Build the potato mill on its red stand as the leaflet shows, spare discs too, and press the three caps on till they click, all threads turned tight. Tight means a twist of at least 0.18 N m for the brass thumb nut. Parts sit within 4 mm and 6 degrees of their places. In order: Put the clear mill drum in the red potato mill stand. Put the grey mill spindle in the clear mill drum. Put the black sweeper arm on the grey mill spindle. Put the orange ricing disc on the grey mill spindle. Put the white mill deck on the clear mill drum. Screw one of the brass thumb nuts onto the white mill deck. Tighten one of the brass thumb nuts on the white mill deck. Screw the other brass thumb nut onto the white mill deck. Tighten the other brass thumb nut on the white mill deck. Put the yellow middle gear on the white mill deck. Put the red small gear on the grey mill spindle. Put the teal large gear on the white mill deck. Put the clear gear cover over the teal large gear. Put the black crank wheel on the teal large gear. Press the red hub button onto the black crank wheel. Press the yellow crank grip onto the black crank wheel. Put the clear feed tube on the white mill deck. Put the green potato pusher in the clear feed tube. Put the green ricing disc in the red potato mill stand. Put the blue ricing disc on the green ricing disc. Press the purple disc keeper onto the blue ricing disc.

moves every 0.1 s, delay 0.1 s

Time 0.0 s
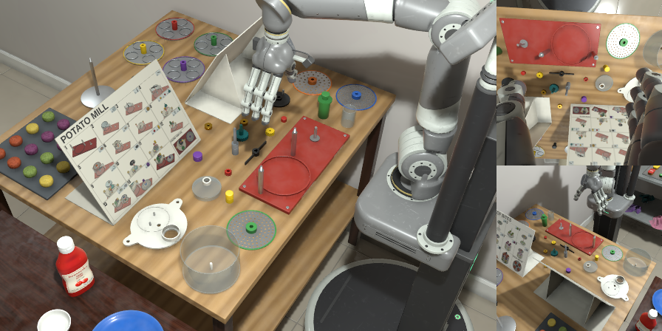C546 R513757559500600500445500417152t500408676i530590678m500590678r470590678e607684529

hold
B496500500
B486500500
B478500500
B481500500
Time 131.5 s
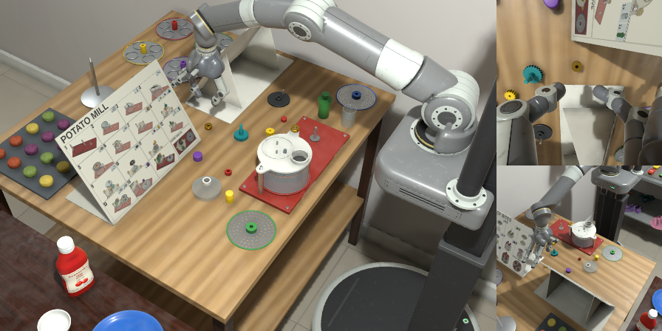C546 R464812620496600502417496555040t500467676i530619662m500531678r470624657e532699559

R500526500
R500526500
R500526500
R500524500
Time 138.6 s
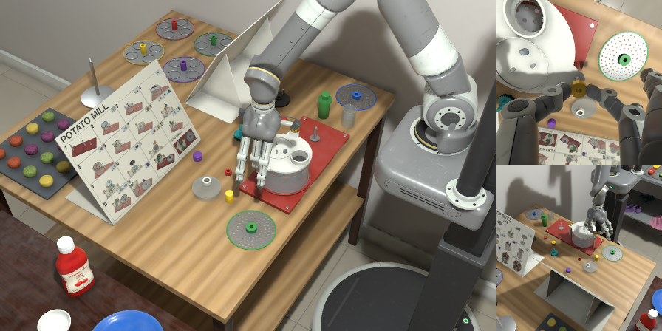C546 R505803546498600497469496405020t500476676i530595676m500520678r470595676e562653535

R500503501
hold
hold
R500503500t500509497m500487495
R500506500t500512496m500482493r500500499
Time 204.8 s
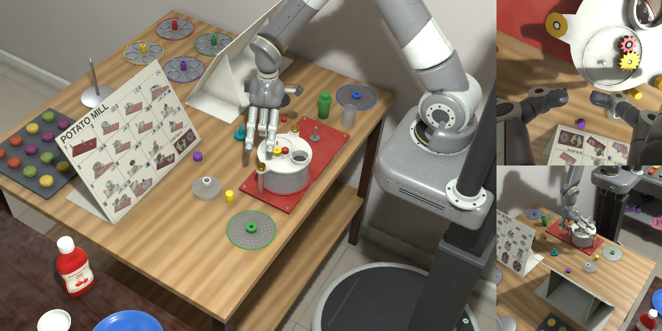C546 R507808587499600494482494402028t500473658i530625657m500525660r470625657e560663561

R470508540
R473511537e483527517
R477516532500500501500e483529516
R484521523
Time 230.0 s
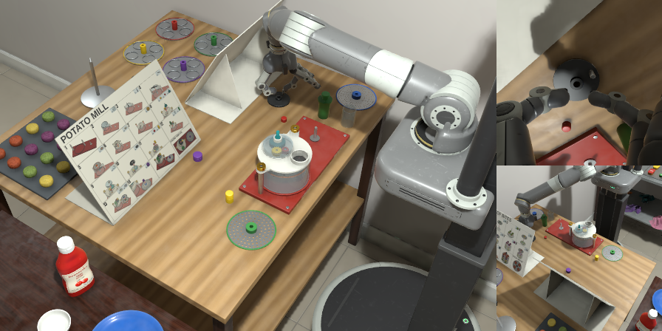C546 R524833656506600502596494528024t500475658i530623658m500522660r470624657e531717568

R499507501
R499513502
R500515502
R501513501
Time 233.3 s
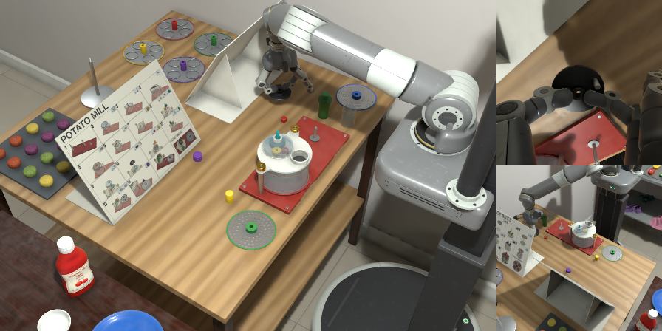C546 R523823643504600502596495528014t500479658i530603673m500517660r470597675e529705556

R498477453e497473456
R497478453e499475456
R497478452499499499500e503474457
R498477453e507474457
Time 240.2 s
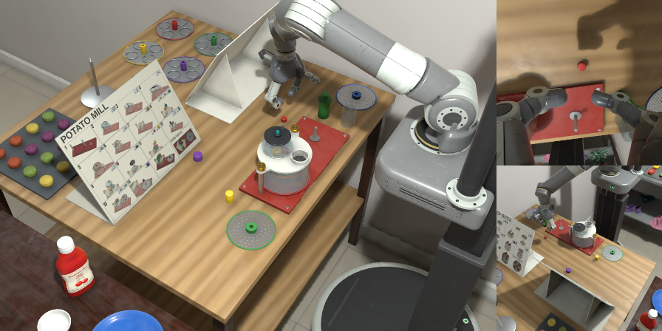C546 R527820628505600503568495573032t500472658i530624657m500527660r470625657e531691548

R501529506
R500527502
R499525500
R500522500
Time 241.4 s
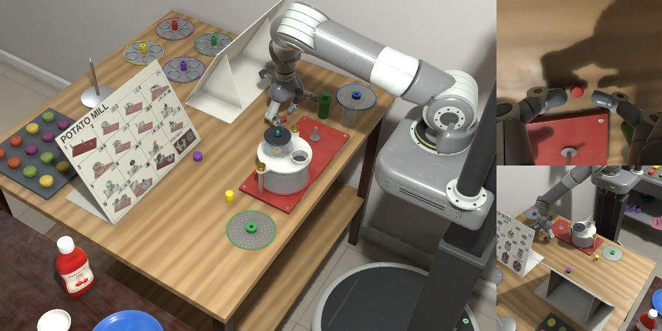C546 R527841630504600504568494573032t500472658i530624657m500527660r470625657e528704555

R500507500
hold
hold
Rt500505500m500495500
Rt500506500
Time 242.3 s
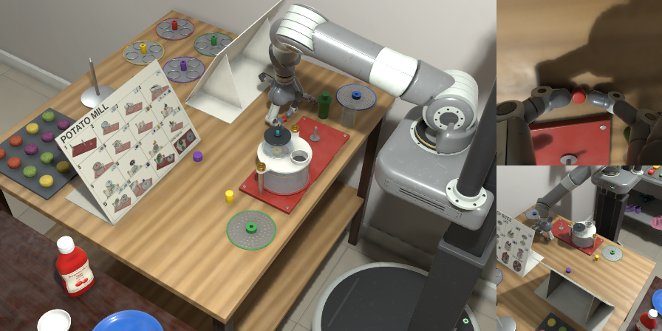C546 R527842630504600504568494573020t500477658i530624657m500520660r470625657e528705555

Rt500503500m500495500
Rt500500499i500500501m500498499r500499501
Ri500497503m500497498r500495504
Ri500494505r500494505
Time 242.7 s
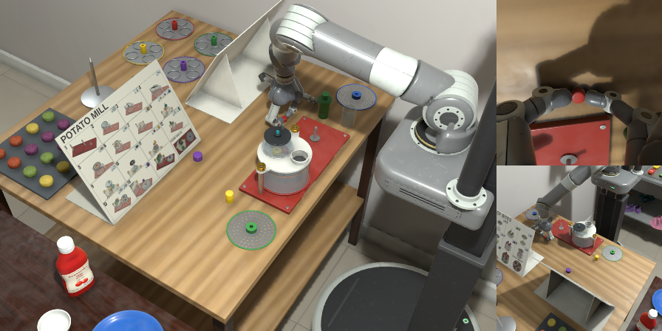C546 R527842630504600504568494573017t500478658i530625657m500518661r470624657e528705555

Rt500502499i500493506m500496498r500493506
R500495499i500492506m500497499r500492506
R500490499i500492506
R500488500
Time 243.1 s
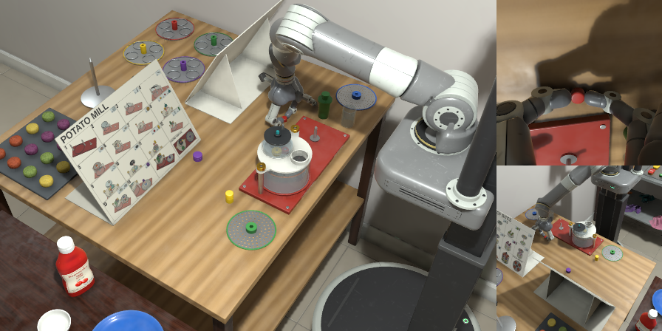C546 R527841630504600504568494573016t500477657i530616664m500517660r470615665e528703555

R499490501i500496503r500497502
R499494501
R500498500
hold
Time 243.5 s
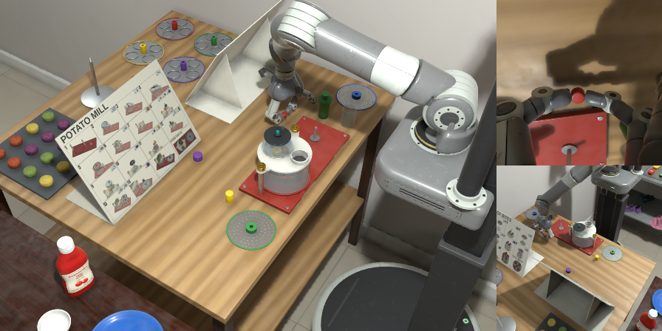C546 R527837630504600504568494573016t500478657i530611667m500517660r470612667e529702554

hold
R500487500
R500473500
R500461499e506477488
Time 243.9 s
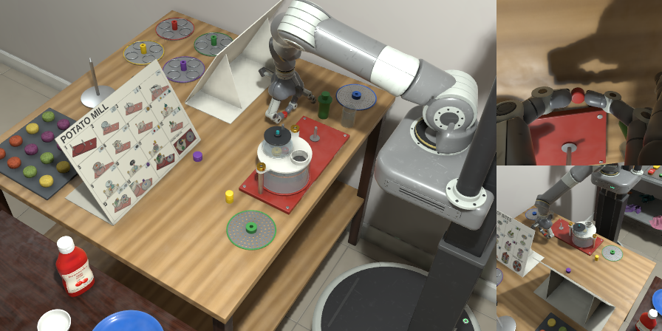C546 R527833630504600504568494573016t500478657i530611668m500517660r470611667e530697552

R500456496e507474483
R498455488500502500500e508472477
R497459478499505499500e507474471
R496468467499509499500e505479465
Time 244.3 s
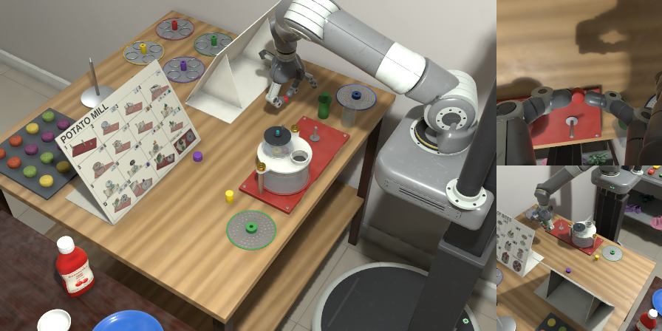C546 R527814626503600505570494571016t500478657i530611668m500517660r470611667e533685542

R494477459499512499500e504484460
R494483455498514499500e504488458
R494486453498515500500
R494488452498515500500
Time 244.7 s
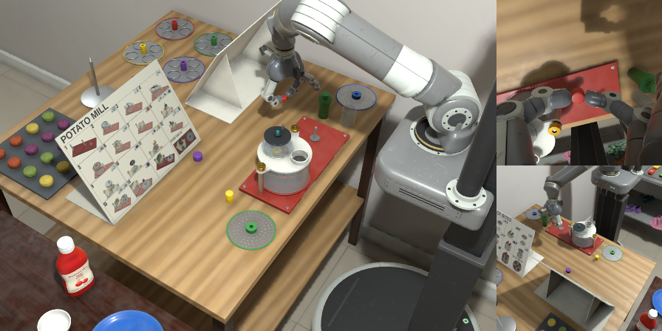C546 R524804608504600503582495557016t500478657i530611668m500517660r470611667e536678524

R493488452499515499500
R493488453499515499500
R493488453498515500500
R494488456498514500500
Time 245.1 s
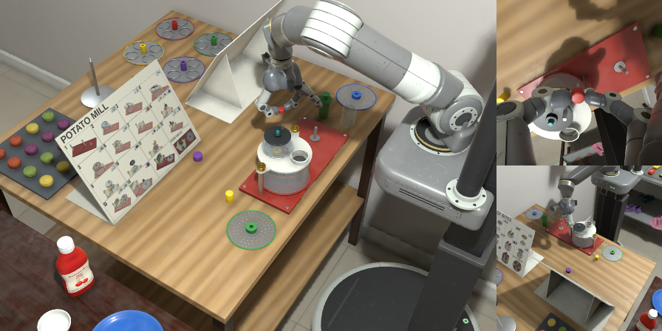C546 R521798587504600501593496536016t500478657i530611668m500517660r470611667e540674505

R495490461499512499500
R497499473499508499500
R499507487e498506490
R499510497499501500500
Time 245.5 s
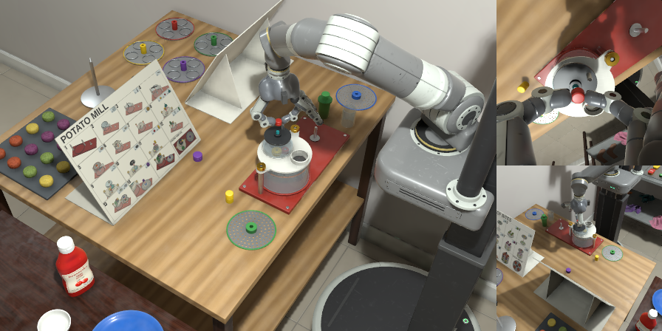C546 R519796572505600499598496521016t500478657i530611668m500517660r470611667e543675494

R499509500
R500505500
hold
hold
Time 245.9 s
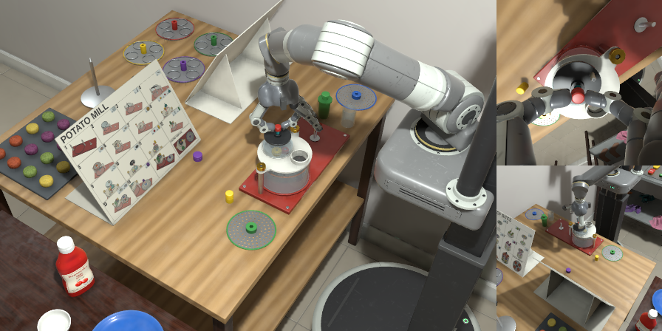C546 R518799572505600498598496521016t500478657i530611668m500517660r470611667e542676495

R500503500t500503500m500495498
R500505500t500507498i500499500m500489495r500499501
R500506501t500511495i500496502m500483490r500495503
R500506500500500501500t500512494i500493504m500482489r500492505
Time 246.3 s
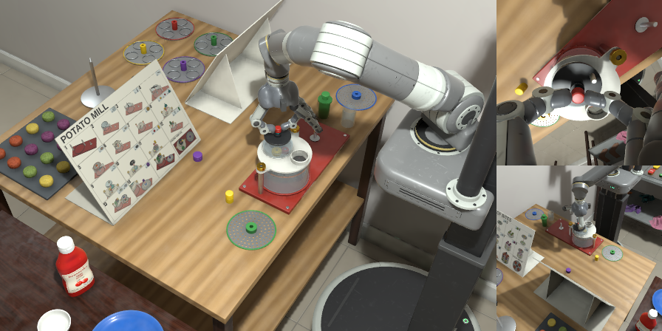C546 R519801572505600498598496521014t500479658i530609668m500516660r470610668e541677495

Rt500512494i500492505m500481490r500492505
Ri500492504m500482490r500492504
Ri500492504r500494503
Ri500493503r500495503
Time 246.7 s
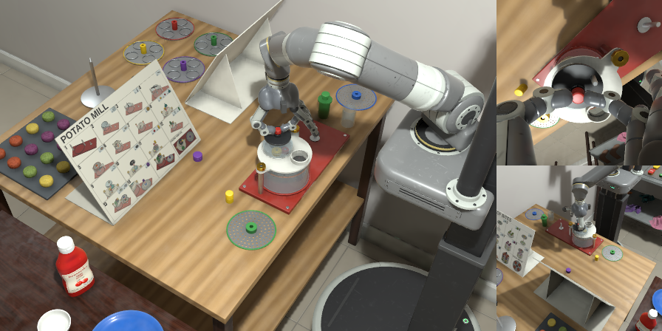C546 R518802572504600498598497521013t500479658i530599674m500516659r470600674e541677495

R500501500r500495502
R500504500501500500500
R500507501
R501508500
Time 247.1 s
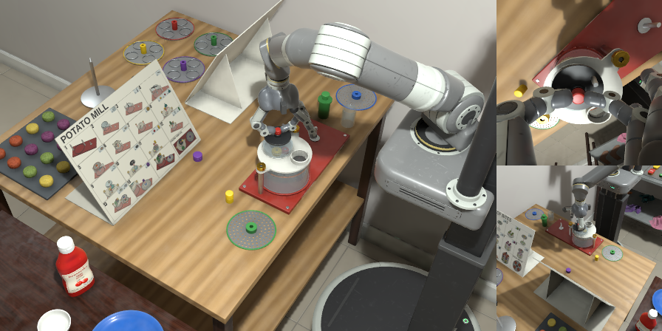C546 R518803572504600499598497521013t500480657i530595675m500516659r470595676e540678495

R501510501500500499500
R501510501
hold
hold
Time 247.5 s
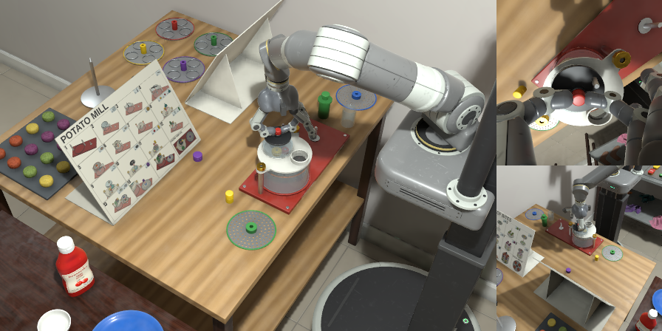C546 R518804572504600499598496521013t500480655i530595675m500516657r470595676e540679495

R501503501
R501499501
R501496501
R501494501
R500495500
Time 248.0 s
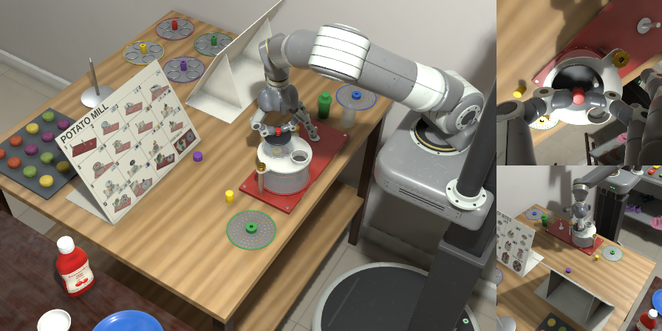C546 R519802572505600499598496521013t500480657i530595675m500516659r470595676e541678495

hold
R500499500
hold
hold
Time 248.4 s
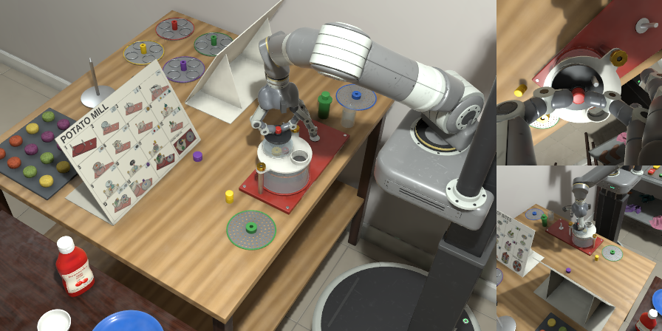C546 R519801572505600499598496521013t500480657i530595675m500516659r470595676e541677494

R500502500
R500503500
R500502500
hold
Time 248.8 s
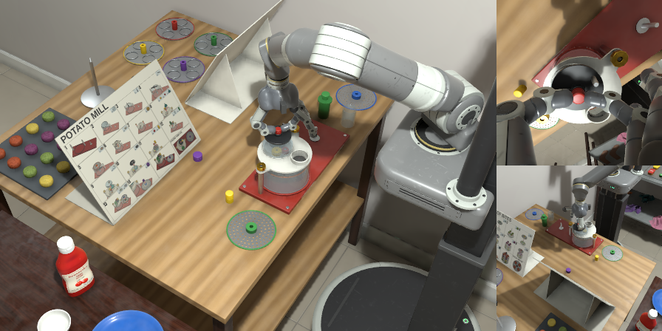C546 R519802572505600499598496521013t500480657i530595675m500516659r470595676e541678495

hold
Rt500508496m500485492
Rt500503499m500494498
Rt500499500m500501500
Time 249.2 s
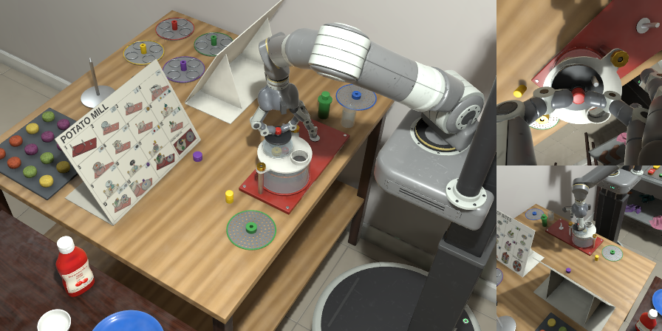C546 R519802572505600499598496521014t500479657i530595675m500516660r470595676e541678495

Rt500498500m500502500
Rt500497499m500503499
Rt500496500m500503499
Rt500492502i500513493m500508500r500514493
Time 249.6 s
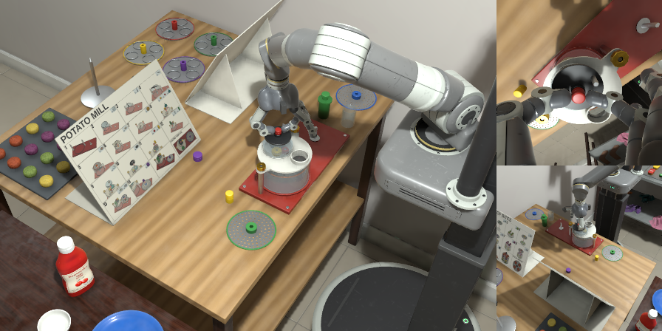C546 R519802572505600499598496521020t500476657i530595675m500520659r470595676e541678495

Rt500494501i500520489r500517491
Rt500497500r500517490
Ri500514491r500516489
Ri500511491r500513490
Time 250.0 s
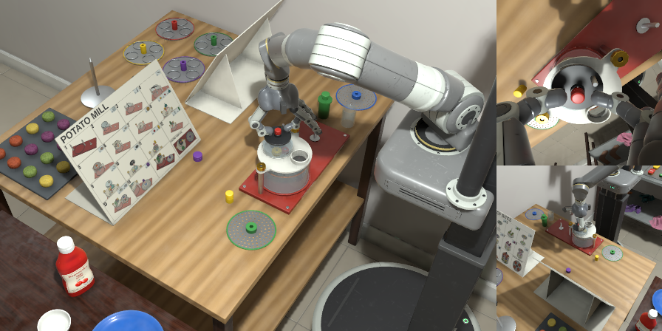C546 R519802572505600499598496521032t500471657i530616664m500527660r470615665e541678495

Ri500508493r500509493
R500499500r500505496
R500490500i500503498
R500483500
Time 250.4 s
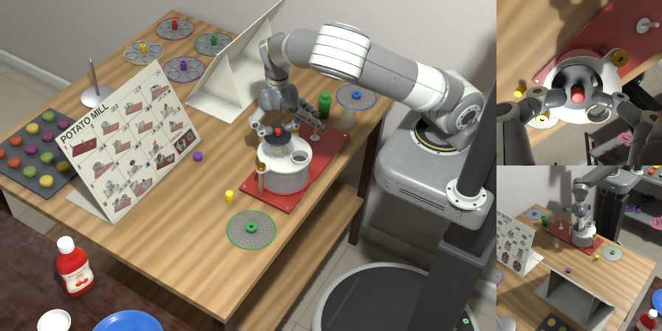C546 R518801572505600499598496521032t500471657i530624657m500527660r470625657e542677494

R501487500
hold
hold
hold
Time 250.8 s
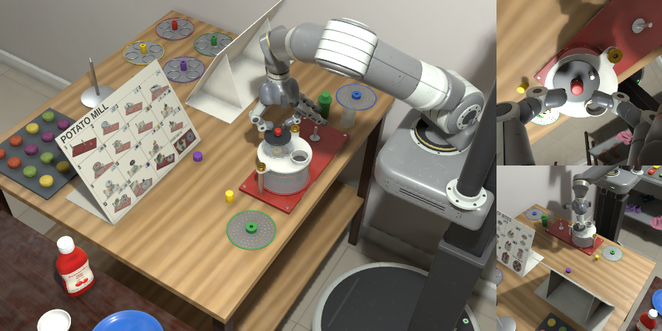C546 R519797572505600499598496521032t500471657i530625657m500527660r470624657e543675494

R492496493500491500500t500498501m500502500
R483493485500481500500
R477495480501475500500
R474499477501471500500t500499500
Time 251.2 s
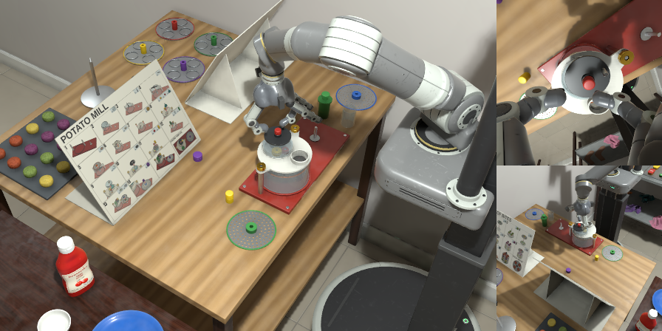C546 R512795567505600501590495544035t500470658i530625657m500529660r470624657e546672492

R472500476500469500500
R473501476500469500500
R473501476500469501500e504498496
R472500476500469501500
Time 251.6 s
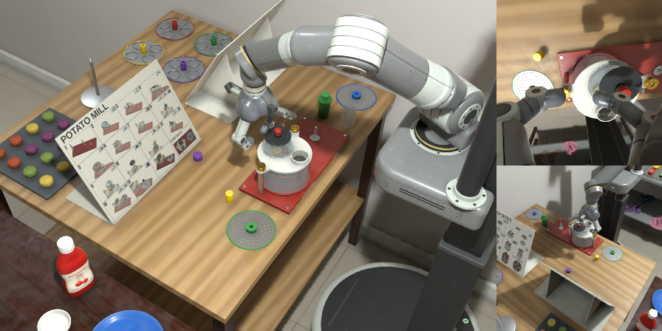C546 R499796556504600503558495581036t500470658i530625657m500529660r470624657e548671490

R473502476501469501500
R474505477500470501500
R476512478500473500500
R479519482500479501500
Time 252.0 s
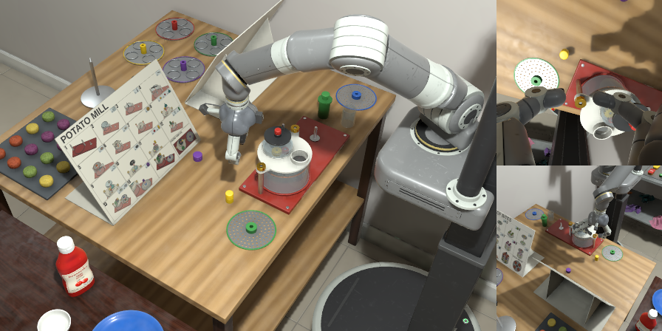C546 R487799546501600505515495599036t500470658i530625657m500529660r470624657e548672490

R485525487500489501500
R491528493500497501500
R497528497
R499526499
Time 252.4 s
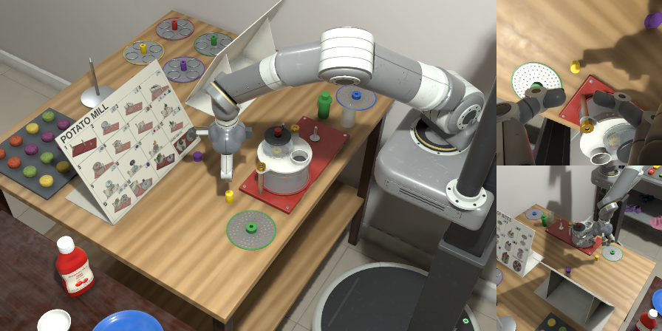C546 R483811542501600506505494600036t500470658i530625657m500529660r470624657e542679490

R500525500
R501525501
R501525501
R500524500
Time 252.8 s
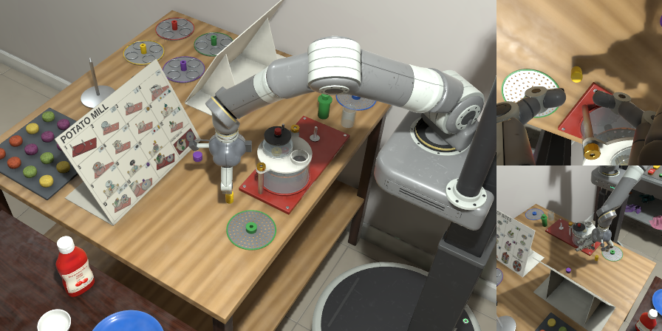C546 R483822542500600505505495600036t500470658i530625657m500529660r470624657e537685492

R500523500e491516500
R500521500
R500512500
hold
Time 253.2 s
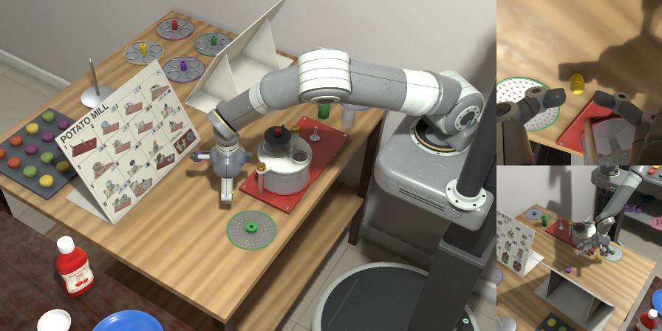C546 R482831542500600505505495600036t500470658i530625657m500529660r470624658e534691492

R501500500
R501500500
R500501500
R500508501
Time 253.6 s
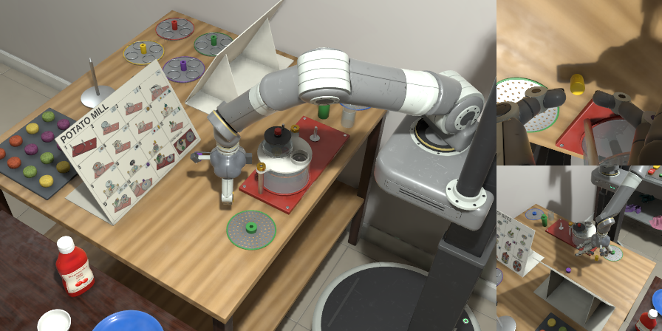C546 R483831542500600505505495600036t500470658i530625657m500529660r470624657e534691492

R500516501
R500518501
R501516500
R500509499
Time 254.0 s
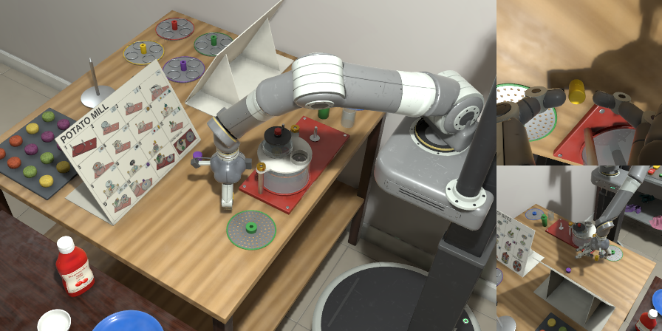C546 R483838542500600505505495600036t500470658i530625657m500529660r470624657e531695493

R500502500500500500500
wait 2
Rt500504500m500496500
Rt500505500m500495500
Rt500505500m500495500
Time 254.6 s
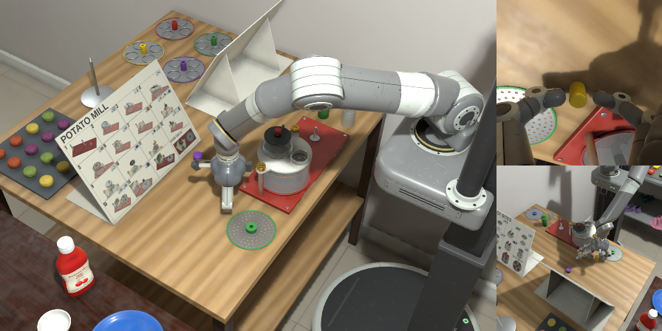C546 R483839542500600505505495600033t500471658i530625657m500527660r470624658e531696493

Rm500495500
Rt500502500m500495500
Rt500502500m500495500
Rt500503500m500495500
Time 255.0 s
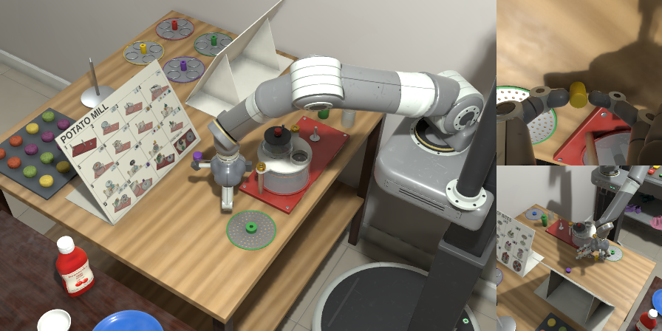C546 R483839542500600505505495600023t500475658i530625657m500521660r470624657e531696493

Rt500501500m500499500
Rt500500499i500499501m500498498r500499500
Rt500501499i500495504m500496498r500496504
Rt500502499i500493506m500495498r500494505
